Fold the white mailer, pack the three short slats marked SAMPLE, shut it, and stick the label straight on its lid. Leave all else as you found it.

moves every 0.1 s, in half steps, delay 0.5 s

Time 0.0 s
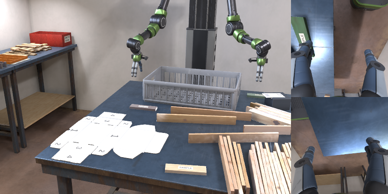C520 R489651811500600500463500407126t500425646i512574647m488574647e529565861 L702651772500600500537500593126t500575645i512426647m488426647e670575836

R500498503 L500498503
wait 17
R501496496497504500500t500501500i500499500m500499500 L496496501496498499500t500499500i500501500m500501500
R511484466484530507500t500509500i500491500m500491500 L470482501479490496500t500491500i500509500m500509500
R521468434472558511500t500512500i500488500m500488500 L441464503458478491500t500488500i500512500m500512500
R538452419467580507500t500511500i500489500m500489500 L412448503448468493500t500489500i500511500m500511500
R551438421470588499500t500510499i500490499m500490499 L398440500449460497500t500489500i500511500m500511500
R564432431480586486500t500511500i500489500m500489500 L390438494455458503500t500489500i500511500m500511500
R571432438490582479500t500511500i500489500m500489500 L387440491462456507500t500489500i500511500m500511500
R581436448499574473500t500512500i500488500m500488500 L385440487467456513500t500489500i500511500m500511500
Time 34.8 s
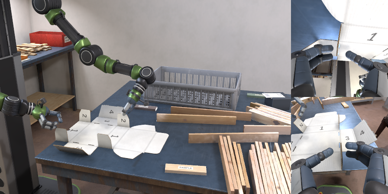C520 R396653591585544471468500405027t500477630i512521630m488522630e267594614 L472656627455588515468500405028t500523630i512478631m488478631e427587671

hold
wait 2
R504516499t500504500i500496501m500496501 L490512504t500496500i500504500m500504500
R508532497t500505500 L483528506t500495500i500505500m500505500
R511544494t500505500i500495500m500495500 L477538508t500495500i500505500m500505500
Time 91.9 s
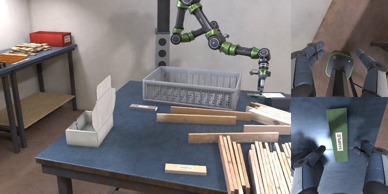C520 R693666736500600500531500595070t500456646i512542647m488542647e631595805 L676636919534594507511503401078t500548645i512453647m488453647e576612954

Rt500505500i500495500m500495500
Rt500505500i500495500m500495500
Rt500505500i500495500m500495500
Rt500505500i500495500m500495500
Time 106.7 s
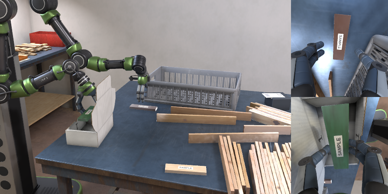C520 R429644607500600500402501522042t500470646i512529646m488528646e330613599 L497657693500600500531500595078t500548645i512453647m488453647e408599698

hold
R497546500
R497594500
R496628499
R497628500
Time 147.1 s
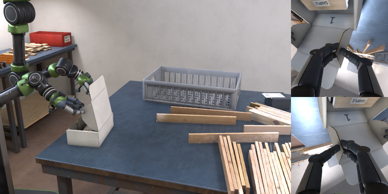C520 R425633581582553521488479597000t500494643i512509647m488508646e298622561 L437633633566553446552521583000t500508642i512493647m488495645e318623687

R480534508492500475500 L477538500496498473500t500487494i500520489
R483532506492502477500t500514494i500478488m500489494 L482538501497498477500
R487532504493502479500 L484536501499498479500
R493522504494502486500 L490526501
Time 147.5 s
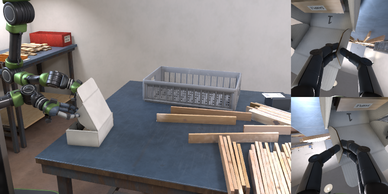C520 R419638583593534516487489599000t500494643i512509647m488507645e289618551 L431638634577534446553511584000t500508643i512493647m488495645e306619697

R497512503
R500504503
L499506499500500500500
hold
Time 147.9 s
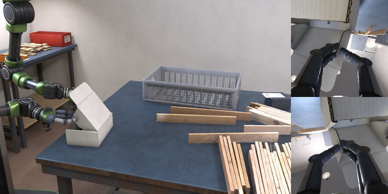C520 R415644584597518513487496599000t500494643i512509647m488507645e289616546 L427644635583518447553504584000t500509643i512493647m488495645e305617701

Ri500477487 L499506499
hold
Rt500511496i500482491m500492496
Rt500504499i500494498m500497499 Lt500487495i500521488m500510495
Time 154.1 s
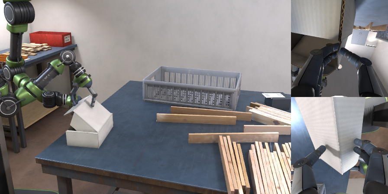C520 R423635612497600501402496521071t500456645i512544646m488544646e343622580 L426648635585509447553500585000t500509644i512495646m488494646e306618702

L428486527t500510501i500487499m500488500
L422480535494498500500t500507501i500487499
Rm500498500 L455474537467488510500t500506501i500491500m500492501
L499472533439474521500i500497501
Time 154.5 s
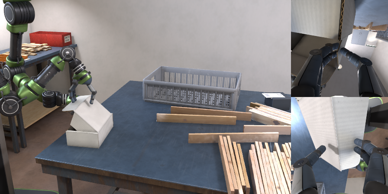C520 R422629610493600502402493521072t500456645i512544646m488545647e345621581 L426648635585509447553500585001t500510644i512492647m488492646e306617702

L530470527419466527500
L540470525414462530500
L541470524412460528500
R499498499500500500500 L541470521411458527500
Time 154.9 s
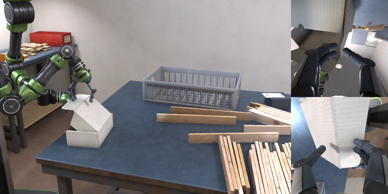C520 R422628610493600501402493521070t500456645i512543647m488543647e346621581 L415646639585510448553501585018t500518645i512483646m488483646e302613712

L542472517411458527500
L544472513409458525500
R499500499m500500499 L548472509409460525500
L552472504411460524500
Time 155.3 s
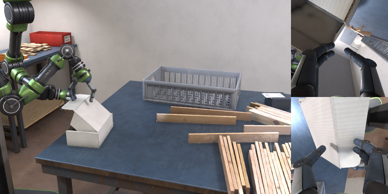C520 R422628610493600501402493521070t500456645i512543647m488542647e346621581 L418641645592502461534544583023t500521645i512480647m488480647e301612712

L558474501412458525500
Rm500501500 L562476497412458528500
L569480493412460531500
L575488487412462534500
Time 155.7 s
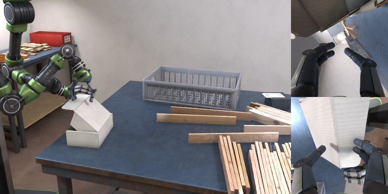C520 R422627610493600501402493521070t500456645i512543647m488542647e346621581 L426636650599503485505586551023t500521645i512480647m488480647e304616704

L579498477414464541500
L581512468417468549500
L572528451425476558500
L559542432431482566500
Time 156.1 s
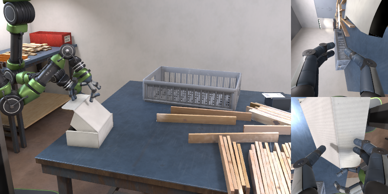C520 R422628610493600501402493521070t500456645i512543646m488542646e346621581 L436632651598517506483599496023t500521645i512480647m488480647e312621692

L543554415439488572500
L530560405443490576500
L523556401448488581500
Ri500499501 L520548398450484583500
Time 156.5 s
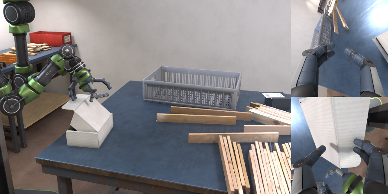C520 R422627610493600501402493521070t500456645i512543646m488543646e346621581 L450632648588546512469575442023t500521645i512480647m488480647e332625679

L514538401455480588500
L509532407460476590500
L500528412466472590500
L490530422472470588500
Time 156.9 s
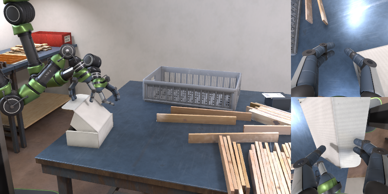C520 R422628610493600501402493521070t500456645i512543646m488543646e346621581 L459642634560580495453530417023t500521645i512480647m488480647e356623672

L480542449482478561500
L475552480
Ri500499499 L475546497
R494504500 L479530504
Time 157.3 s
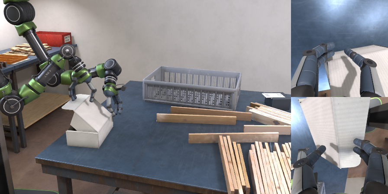C520 R422627610493600501402493521070t500456645i512543647m488543646e346621581 L461651616513596474461481410023t500521645i512480647m488480647e378614667

R487524501500500497500 L487514501
R483546503499500493500 L493506501500500500500
R489554503496500482500
R500548500494500475500 L497500500
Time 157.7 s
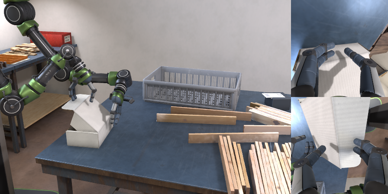C520 R422628610493600501402493521070t500456645i512543647m488543646e346621581 L458658605479590462487458410023t500521645i512480647m488480647e389607664

R511540497494500475500
R520538494496500479500m500498501 Lm500499500
R523536494i500497501m500497501
R524534493500500492500i500496501m500495501
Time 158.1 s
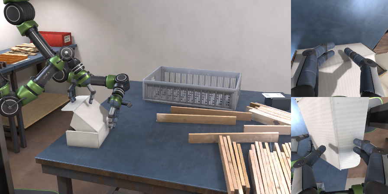C520 R421631610494600501402494521070t500456645i512543646m488543646e343622580 L456662606479590461487458410023t500521645i512480647m488480647e387608665

R523530494i500494501
R518528496500500497500m500493500
R507522499i500493500m500493500
R496518501m500493500
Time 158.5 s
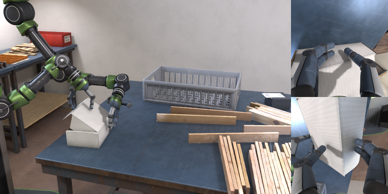C520 R422639610508600498402508521073t500456645i512546646m488546646e334624576 L456662606479590461487458410023t500521645i512480647m488481646e387608665

R487514501500500500500i500493500m500493500 Lm500498501
R484514501
R484516501499500496500m500494500
R486520503499500490500m500495500
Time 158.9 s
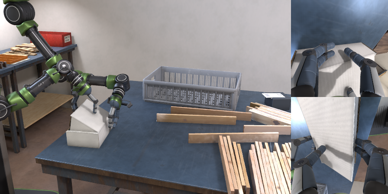C520 R426645609510599498403510521073t500456645i512546647m488546647e333624575 L456662606479590461487458410023t500521645i512480647m488481646e387608665

R490520501500500497500t500504500
R494516500503500508500i500497500m500497500
R497512500t500508500i500496499m500496499
R499508499501500510500t500509500i500494499m500495499
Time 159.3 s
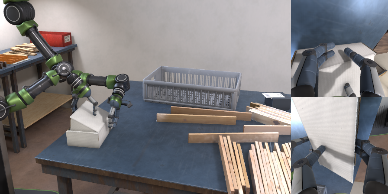C520 R424647609510599498403510521071t500454645i512542647m488543647e332624574 L456662606479590461487458410023t500521645i512480647m488480647e387608665

Rt500510500m500493499
R497506500i500493499
Rt500511500i500492499m500492499
R497506500501500507500
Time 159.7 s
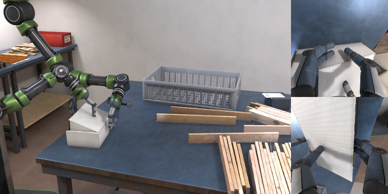C520 R423650610513599498403513520074t500451645i512542647m488542647e329625573 L456662606479590461487458410024t500521645i512480647m488480647e387608665

R496508501503498517500t500507501i500496500m500496500 L504496501500498500500
R493510501504496527500t500501501i500503500m500503500 L513488504500496500500
R494512503506496534500t500497501i500507500m500507500 L520468503
R499512501506498534500i500508500m500508500 L523446500
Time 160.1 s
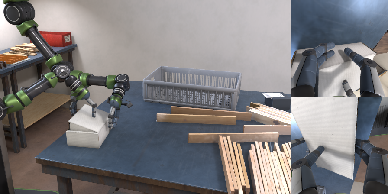C520 R423650610511599498403511521073t500452645i512542647m488543647e329625573 L456662606479590461487458410024t500521645i512480647m488480647e387608665

R501510501507498530500t500498500i500506500m500506500 L518422496m500501500
R501508499506500523500t500498500 L511414497
R500504500503500514500 L504434499
L500466500
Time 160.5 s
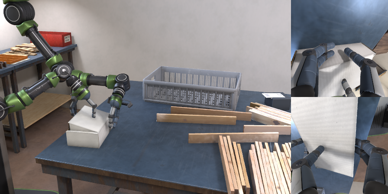C520 R422650610505600499402505520075t500451645i512543647m488543647e331625574 L457661606479590461488458410024t500521645i512480647m488479647e387608665

L500490500
Rt500499501
hold
hold
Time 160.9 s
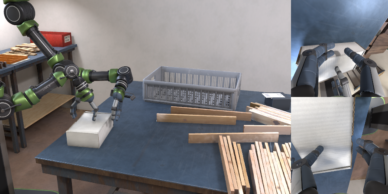C520 R422652610489599502403488519083t500450645i512550647m488550647e338623577 L460650606480590461488458410024t500521645i512480647m488479647e390606664

hold
R497496500t500508500i500492500m500492500 L501474496t500496501i500505500m500506500
R497482500t500512500i500488500m500488500 L503454494500502500500
R497452500i500488500m500488500 L503456494t500496500
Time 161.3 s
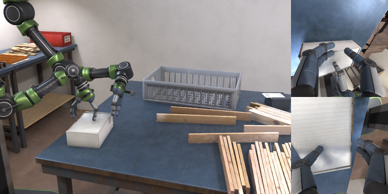C520 R422652610487599502403487519084t500449645i512550647m488550647e339623577 L461645606480590461488458410024t500521645i512480647m488480647e390606664

R500428494503504503500t500512500i500488500m500488500 L500474497t500495498i500505498m500505498
R500428463514530503500t500512500i500488500m500488500 L497474500t500498500i500501500m500501500
R503440426527558501500t500503500i500498500m500498500 L497462500
R504452394535578501500t500510498i500492499m500492499 L497450500t500501501
R503454381537582500500t500501500i500499500m500499500 L499444499m500499500
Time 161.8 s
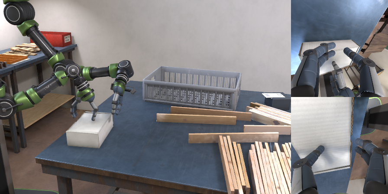C520 R422651610486599502403486519073t500455646i512544647m488544647e340623577 L461642605480590461488458410018t500518646i512483647m488483647e391605664

R503454378534582500500t500510498i500492499m500492499 L499442499
R503454378533580499500t500500501i500498500m500498500 L497440500
R503454381531580497500t500506499i500495499m500495499 L496440501
R504454383531580494500t500497501i500501501m500501501 L496440501
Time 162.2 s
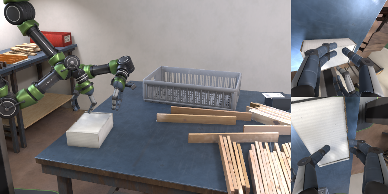C520 R423639605486598512407483533047t500468646i512532647m488532647e343622577 L461636605479590461488458410012t500515645i512486646m488486647e392604664

R502456385530582493500 L497442500
R502460394530580493500 L499448501
R500472429520558494500 L499464501
R500486466 L499482501
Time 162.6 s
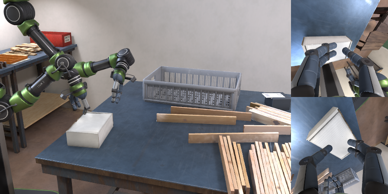C520 R424631584499592538434471569037t500474645i512527646m488527646e341623570 L461626605479590461488458410013t500516646i512485647m488485647e393603663

hold
hold
hold
hold
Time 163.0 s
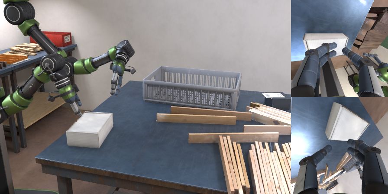C520 R425622562529582550477455586040t500471645i512528647m488528647e340623564 L461615605479590461488458410013t500516646i512485647m488485647e396601663

hold
R496500501
R497500503
hold
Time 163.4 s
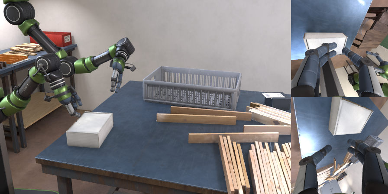C520 R426621559533580549483454587040t500471646i512528647m488528647e340623564 L461614605479590461488458410013t500516646i512485647m488485647e396601662

hold
hold
hold
B500502500
B501505500
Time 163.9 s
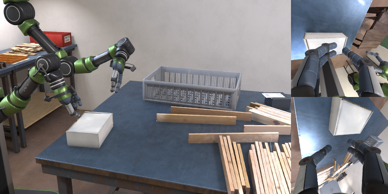C520 R426622559533581549483454587040t500471646i512528647m488528647e340623564 L461614605479590461488458410013t500516646i512485647m488485647e396601662

R497498503 B502509499
B503513499
B504517499
B505521500
B505524499
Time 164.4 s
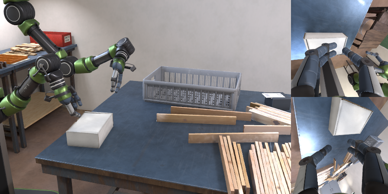C520 R426622560533581549483454587040t500471646i512528647m488528647e340623564 L461614605479590461488458410013t500516646i512485647m488485647e396601663

B505527499
B506530499
B508534499
B509538498
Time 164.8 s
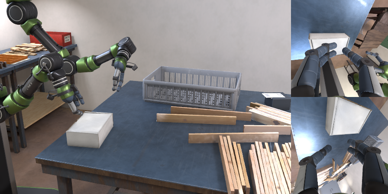C520 R428622565533581549483454587040t500471646i512528647m488528647e341623569 L464614611479590461487458410013t500516646i512485647m488485647e398601668

B509541498
B509543498
B510546498
B511550498
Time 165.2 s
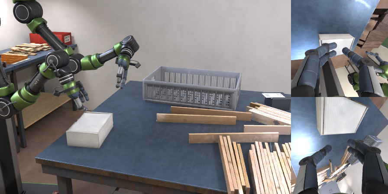C520 R432621579533580549483454587040t500471646i512528647m488528647e346623584 L468614624479590461487458410013t500516646i512485647m488485647e403601683

B511552498
B512555497
B513557497
B513560498
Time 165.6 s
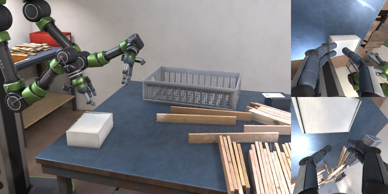C520 R438622594534581549484454587040t500471646i512528647m488528647e351623597 L474614639479590461487458410013t500516646i512485647m488485647e408601695

B513561498
B514563497
B514565497
B514567497
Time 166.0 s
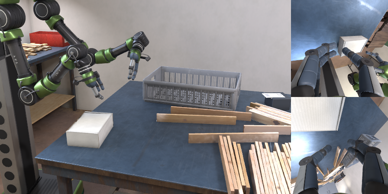C520 R446622619534581549484454587040t500471646i512528647m488528647e360623625 L483614664478590462486458410013t500516646i512485647m488485647e419601723

B515569497
B516570497
B516571497
B515571497
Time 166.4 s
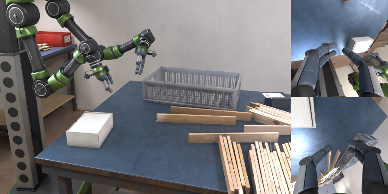C520 R454622642534581548485454588040t500471646i512528647m488528647e367623645 L491614686478590462485458410013t500516646i512485647m488485647e426601742

B515572497
B516573497
B516574497
B516573497
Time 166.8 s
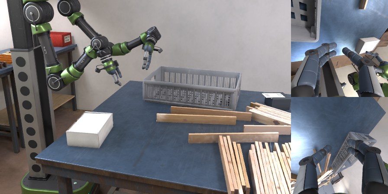C520 R466622674535581548486454588040t500471646i512528647m488528647e380623681 L504614717478590462484458411013t500516646i512485647m488485647e441601778

B516573497
B516573497
B516573497
B516572497
